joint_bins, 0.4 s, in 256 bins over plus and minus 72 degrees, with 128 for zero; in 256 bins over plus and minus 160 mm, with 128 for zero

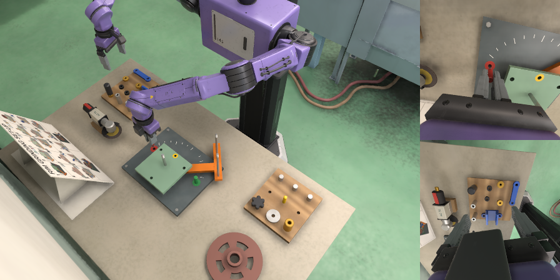R joints 152 74 34 115 71 108 -106, 432 -360 1021, 0 0 -100, -97 -26 0, 94. L joints 105 -3 55 61 -34 -81 77, 563 -34 901, 0 0 -100, -1 100 0, 13. Torso joints 741. Base. Camera 939 661 1965, -40 -40 -82, -67 74 -4

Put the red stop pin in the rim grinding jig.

128 128 128 128 128 128 128 255 125 127 127 127 127 131 127 0 128 128 128 128
